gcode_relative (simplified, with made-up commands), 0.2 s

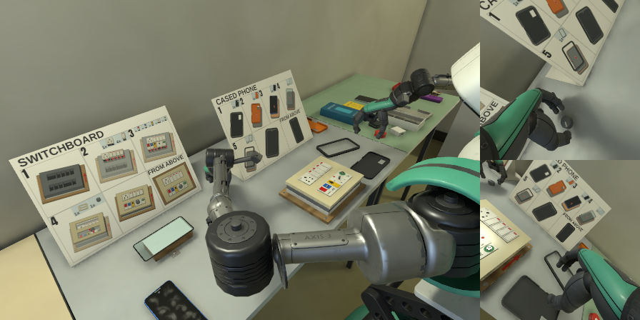R 455 -242 139, -1 1 -100, 97 26 -1, 56, tips 15 12 124, 24 82 125, 6 82 126, -10 40 66, -22 39 60. L 613 259 31, -1 0 -100, -91 42 1, 42, tips 15 -18 124, 24 -75 125, 6 -75 125, -10 -40 66, -22 -39 59. Camera 17 612 633, 67 -47 -58, -59 -81 -2

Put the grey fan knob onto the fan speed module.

T1 G91 G1 X0.0 Y0.0 Z0.0 A0.0 B0.0 C0.0 S56.1
T2 G91 G1 X-0.2 Y-0.3 Z-9.0 A0.0 B0.0 C0.0 S34.2
T2 M100 (thumb) 0.1 -2.4 0.0
T2 M100 (index) 0.0 3.2 0.0
T2 M100 (middle) 0.0 3.4 0.0
